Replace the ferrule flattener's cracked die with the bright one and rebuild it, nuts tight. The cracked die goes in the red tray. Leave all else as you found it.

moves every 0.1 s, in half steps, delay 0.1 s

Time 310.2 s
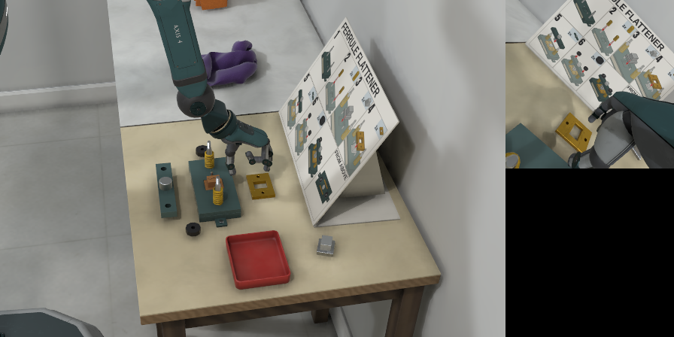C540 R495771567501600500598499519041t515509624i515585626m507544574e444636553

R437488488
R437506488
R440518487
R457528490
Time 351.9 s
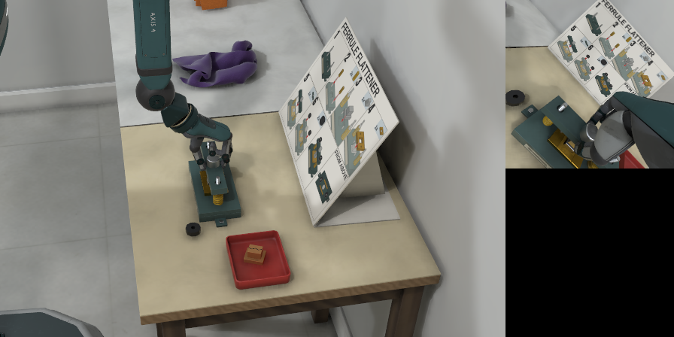C540 R477767564501600497597500523016t515526624i515568625m507545562e443626554

R499498501t500499500i500501500
R499498501t500497500i499503500
Rt500495500i500505500
Rt500492500i500507500m500499505
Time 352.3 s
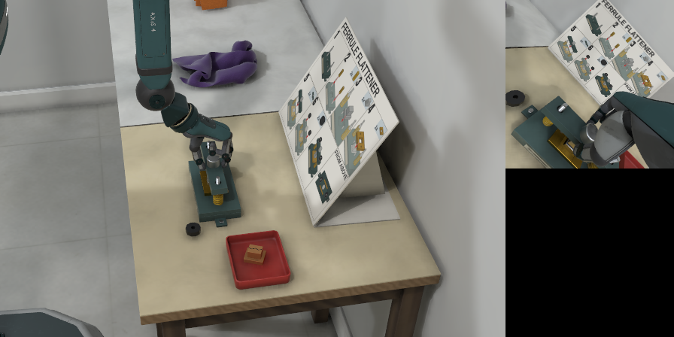C540 R477767564501600497597500523021t515523624i515571625m507545562e443626554

Rt500495500i500505500m500498507
R500496500t500498500i500501500m500499508
R500482500m500500506
R499466499t500501500m500500505
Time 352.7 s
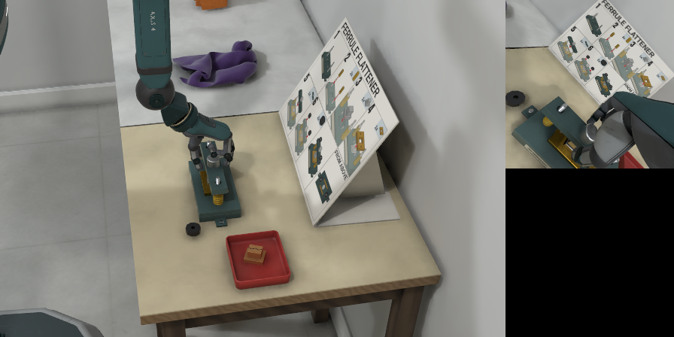C540 R477766564500600497597500524028t515517624i515576625m507543570e442626554

R500456497
R497454492500502500500
R492464473500506500500
R487476452500512500500
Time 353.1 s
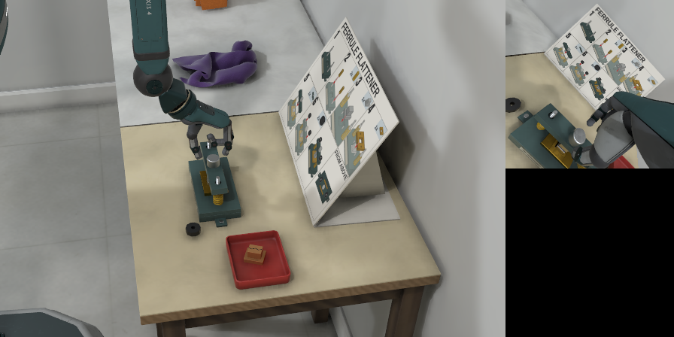C540 R476757563501600497597500523026t515518624i515575625m507543574e441618553

R484492433503518500500
R481504424503522500500
R483516428501520501500
R484524438501518501500
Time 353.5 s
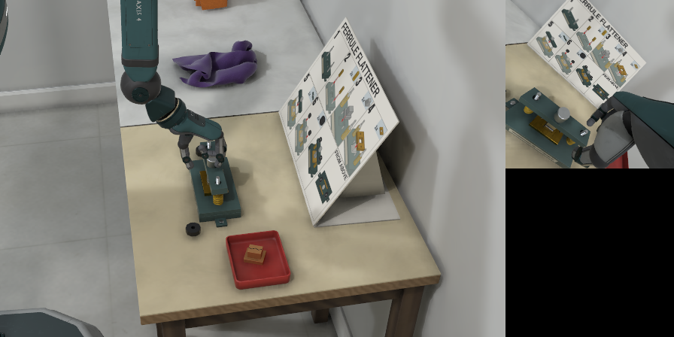C540 R472756549500600499600500509026t515518624i515575625m507543574e441615545

R486542445500516500500
R487556447500514500500
R489566451500514500500
R490566458501512499500
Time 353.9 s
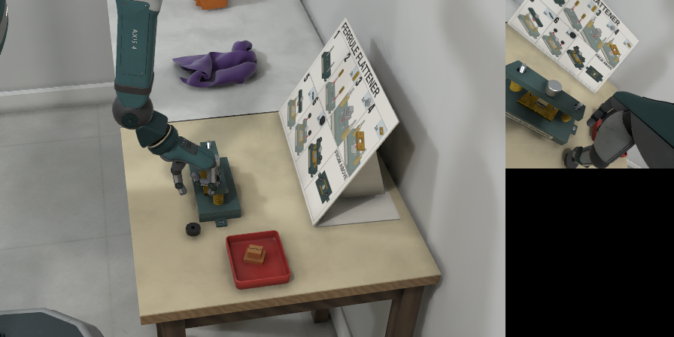C540 R470766538500600500600500498026t515518624i515575625m507543574e444623536

R491556466500510500500
R492542473500508500500
R497524483
R498508493
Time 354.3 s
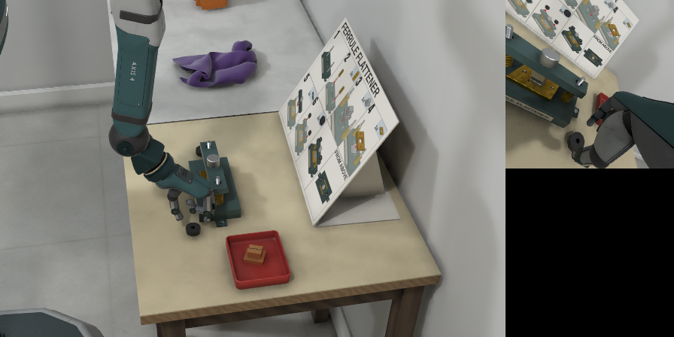C540 R468777532500600500600500491026t515518624i515575625m507543574e445635530

R499500499
hold
R500502500
R499516499
R497530500
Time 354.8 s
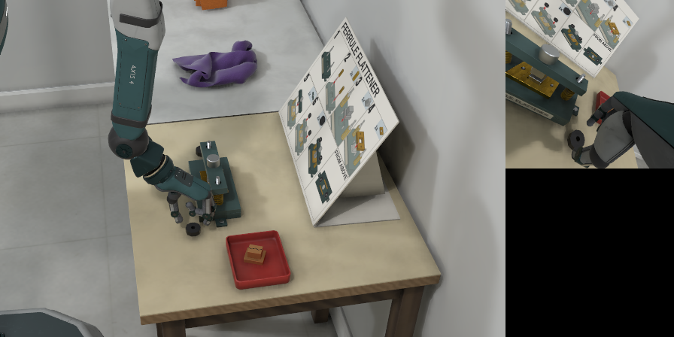C540 R468777531500600500600500491026t515518624i515575625m507543574e445637530

R499532501
R500524500
R501512499
hold
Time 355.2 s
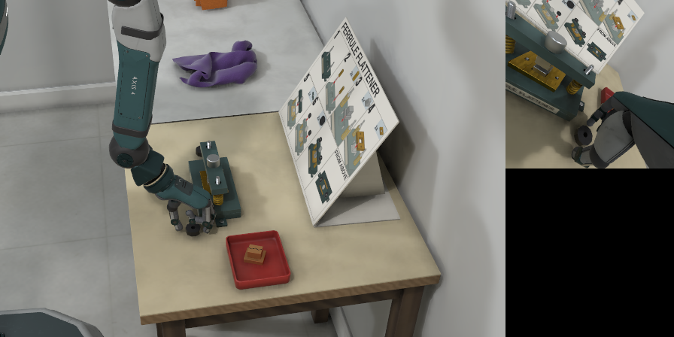C540 R468783531500600500600500491026t515518624i515575625m507543574e445643530

R500500500
hold
Rt500504500i500495500
hold
Rt500504500i500495500
Rt500504500i500495500
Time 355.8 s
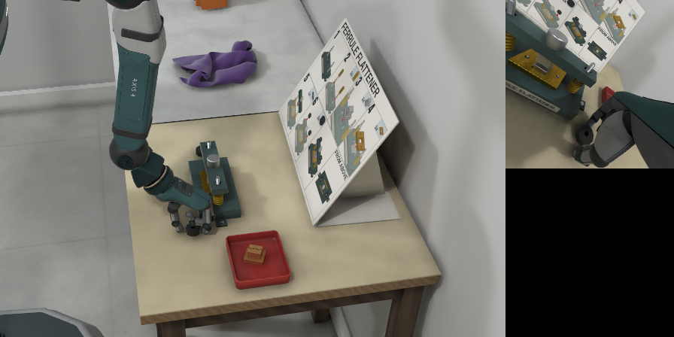C540 R468784531500600500600500491022t515521624i515572625m507543574e445643530

Ri500495500
Rt500504500i500495500
Rt500499500i500499500
Rt500506498i501493498m500500499
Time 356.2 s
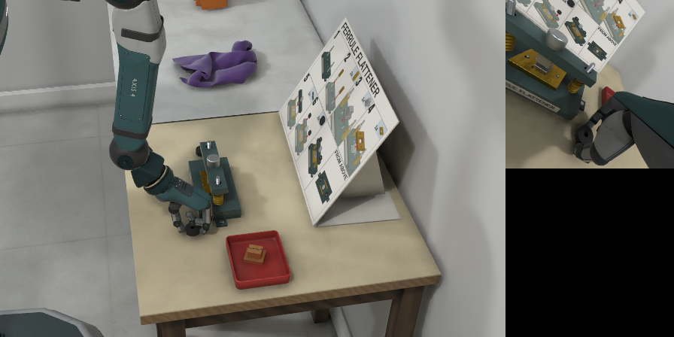C540 R468784531500600500600500491017t515524624i515568626m507543574e445643530

Rt501514497i502486496m500500497
Rt502519496i503483495
Rm500500497
Rt501518495i502483495m500500497
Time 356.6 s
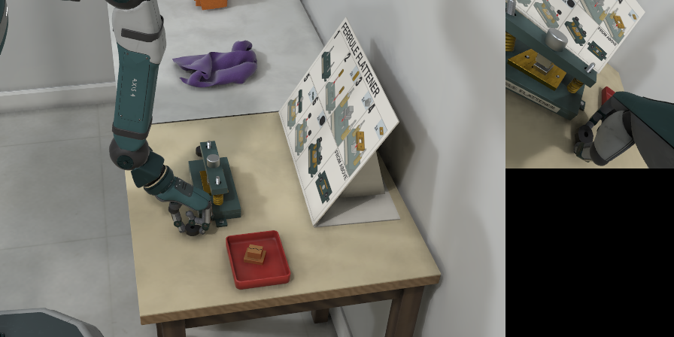C540 R468784531500600500600500491015t515525624i515566625m507543572e445643530

Ri502482495m500500497
Rt501517495m500500497
hold
R500498500i503482494m500500497
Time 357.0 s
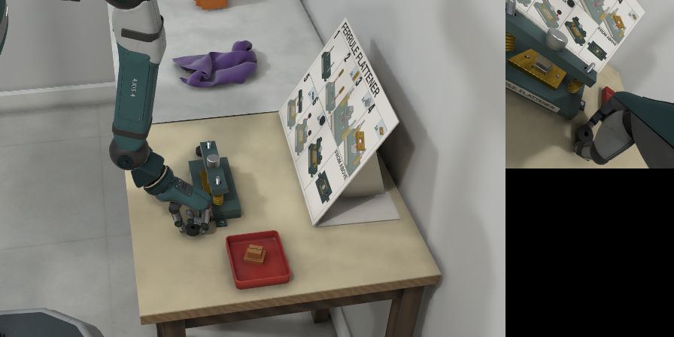C540 R468784531500600500600500491014t516526624i515566625m507544568e445643530

R500492500
R500482500m500500497
R502468504
R506454508500498500500
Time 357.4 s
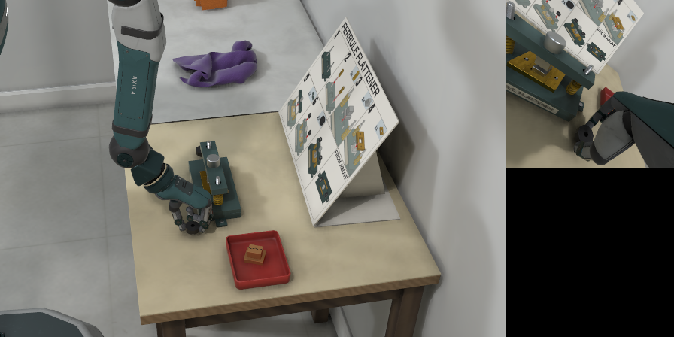C540 R468782531500600500600500491014t516526624i515566625m507544565e445641530

R512438517500494500500m500501499
R518424525500492500500
R521422528500492500500
R522428529500492500500
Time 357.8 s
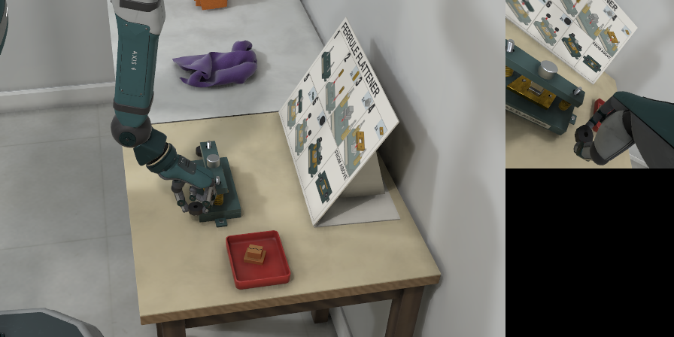C540 R470769534500600500600500494015t516526624i515566625m507544563e444629532

R524442533501492501500
R528456537501492501500
R529478542500490500500
R528496540500490500500
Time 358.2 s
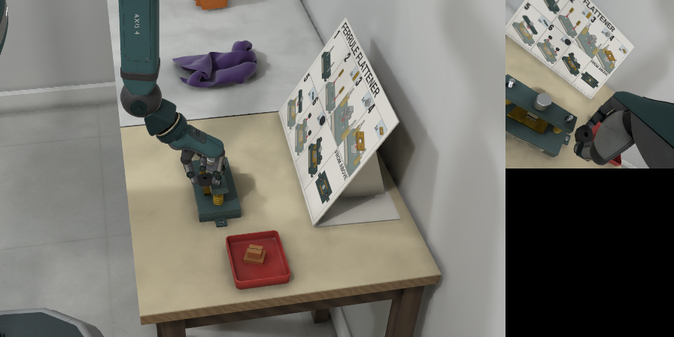C540 R475757541500600500600500500015t516526624i515566625m507545563e441616537

R522512532500492500500
R515518522
R509514511
hold
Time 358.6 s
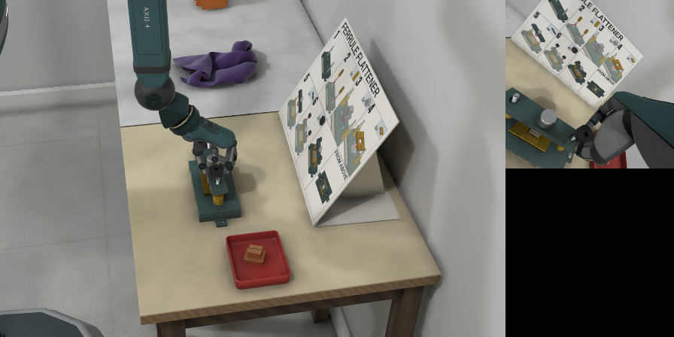C540 R480758548500600500600500506015t516526624i515566625m507545563e442618542

R499500501500500500500
hold
hold
hold
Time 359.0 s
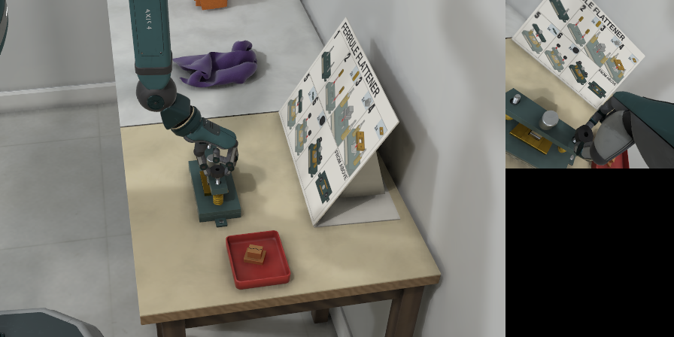C540 R480759548500600500600500506015t516526624i515566625m507545563e442618542

R500502500
R500506500
R500508500
R500510500
R500510500
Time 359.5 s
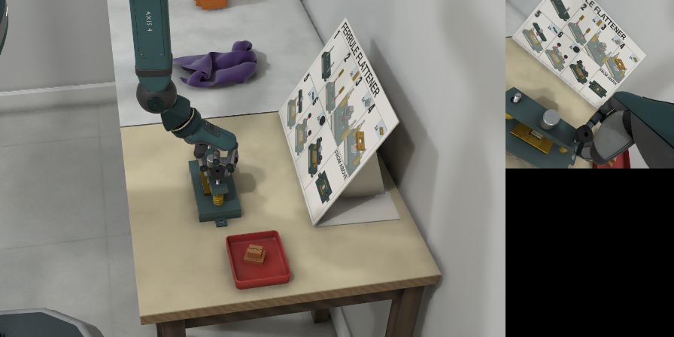C540 R480760548500600500600500506015t516526624i515566625m507545563e442619542

R500508500
R500508500
R500508500
R500508500
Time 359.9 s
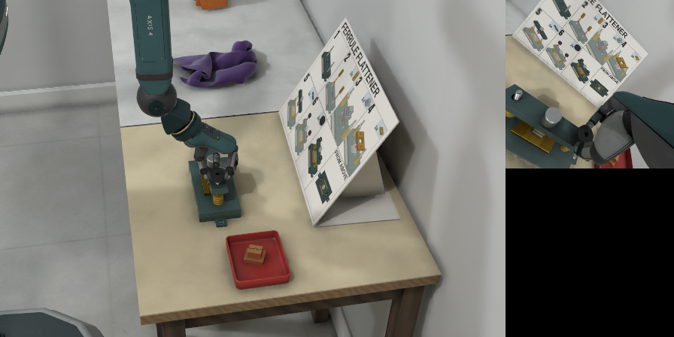C540 R480762548500600500600500506015t515526624i515566625m507545563e443621542

hold
hold
R500500500t501513497i502487497
Rt500505499i501496499
Rt500499500i500501500
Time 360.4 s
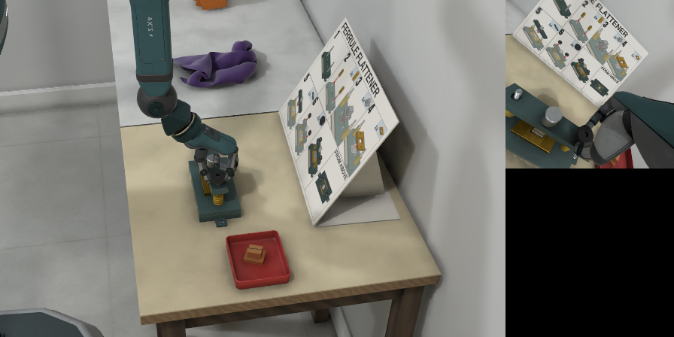C540 R480762548500600500600500506016t515525624i515567625m507545563e443622542

R500500500t500497500i500503500
Rt500495500i500504500
Rt500491500i500510500m500499505
Rt500493500m500499506
R497498500t500496500i500505500m499500507
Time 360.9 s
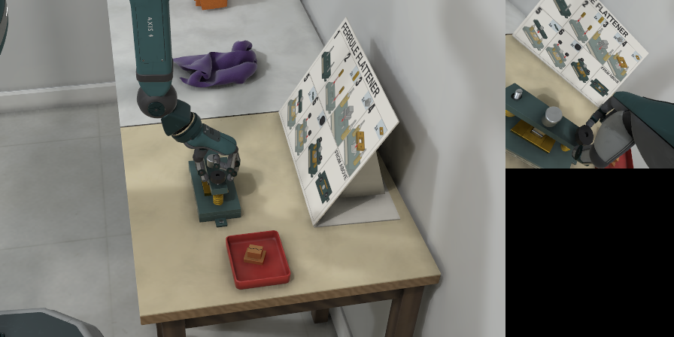C540 R480762548500600500600500506026t515518624i515574625m507544566e443622542

R482498499m499500506
R466498495m500500505
R468498484500504500500m500500503
R474500472500506500500t500501500
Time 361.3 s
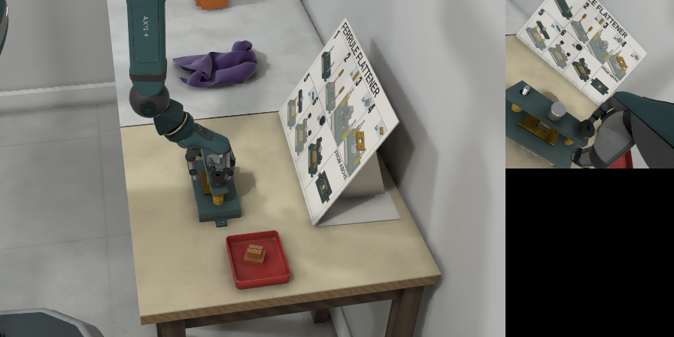C540 R476762548500600500600500506033t515516624i515582626m506543573e443621542

R463502476i500492500
R452500490i501490500
R451500514500496500500i502489499
R461502538500490500500i503490499
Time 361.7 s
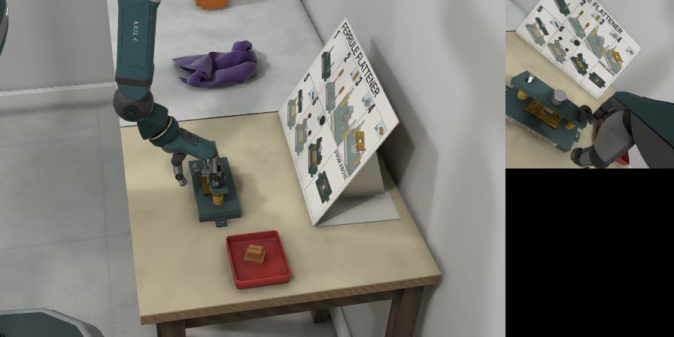C540 R469762544501600500600499503030t515516624i514579625m506544574e443621539

R491502550499488501500i501497500
R521502548500488503500i500502500
R543500527i499504500
R550500503500502500500i499503500
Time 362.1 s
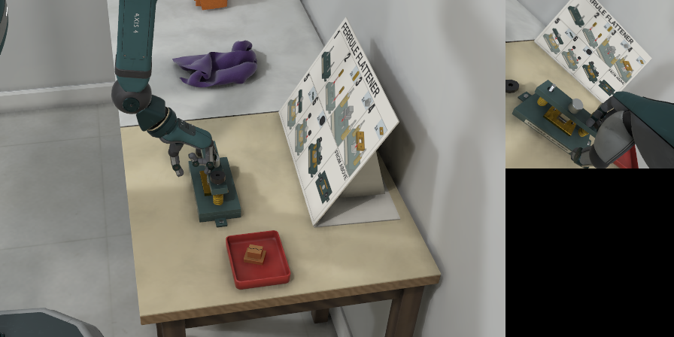C540 R469762553500600500599500511028t515517624i516575625m506544574e443621546

R538498478501508499500
R519498463500510500500
R502500455500510500500i498501500
R482500455500510500500
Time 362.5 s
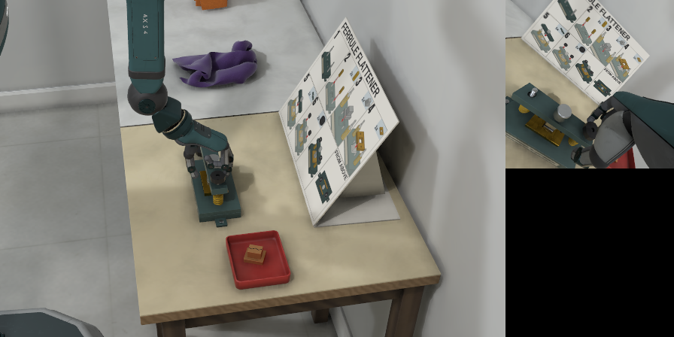C540 R476762549500600500600500507031t515517624i516582625m506544574e443621544

R464500468i499493500
R452500487i500490500
R449502513500496500500i501488500
R460502534500490500500i502489500
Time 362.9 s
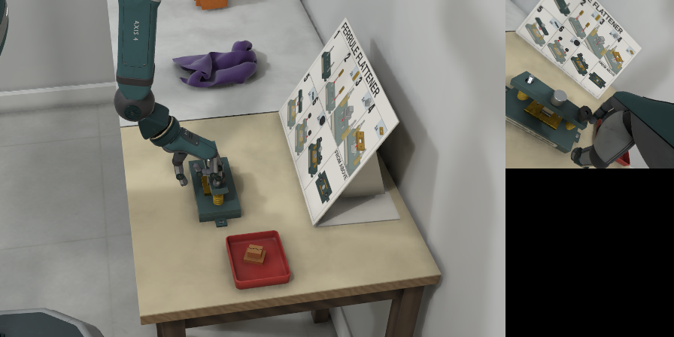C540 R469762544500600500600500503031t515517624i513581625m506544574e443621540

R490502548500486500500i502493500
R520500549500488500500i501501500
R540500527i500504500
R548500502501502501500
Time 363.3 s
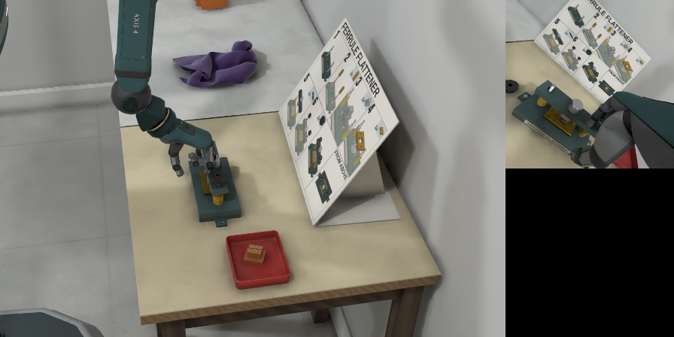C540 R469762553501600500599499511027t515517624i515574625m506544574e443622546

R538500478501506501500
R519500463500510500500
R500500456500510500500i498501500
R482500455500510500500
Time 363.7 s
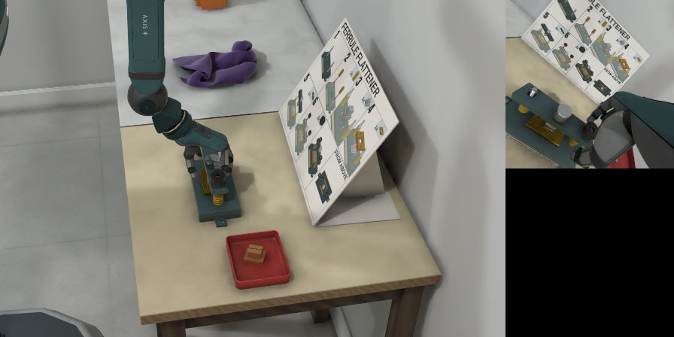C540 R476762549500600500600500506032t515517624i516582626m506544574e443621544

R464500468i499493500
R452500487i500490499
R449502513499496501500i501488499
R458502535499490501500i503488499
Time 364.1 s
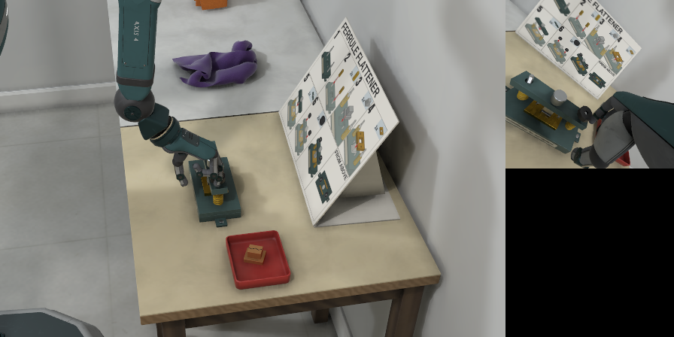C540 R469762544500600500600500503031t515517624i513581625m506544574e443621540

R489502550500486500500
R520500549500488500500i501501501
R542500526i500504501
R550500500500502500500
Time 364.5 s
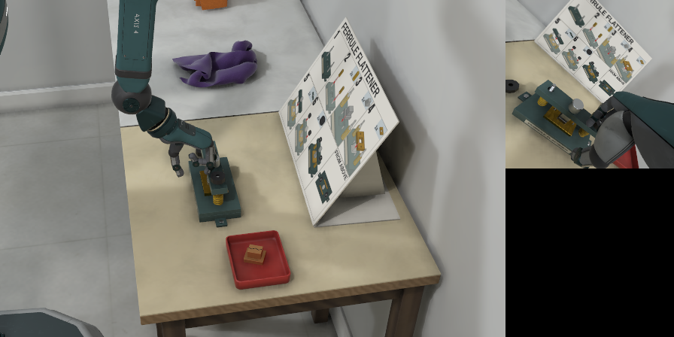C540 R469762553500600500599500511028t515517624i516574625m506544574e443622546

R536500479500508500500
R517498464500510500500i499502500
R500498456500510500500
R483500454500510500500
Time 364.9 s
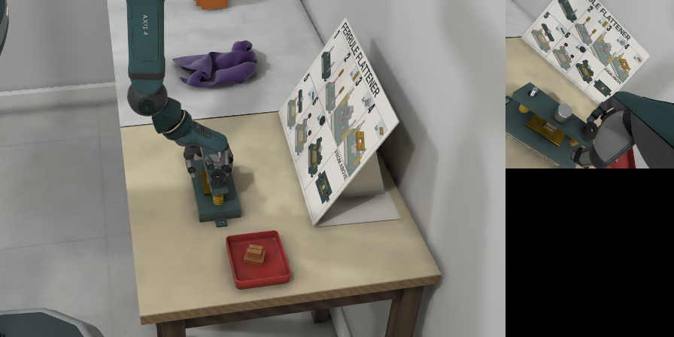C540 R476762549500600500600500507032t515517624i516582626m506544574e443622544

R462500467i498493499
R452502487i500490500
R451502514500496500500i501489500
R458500535500490500500i502489500
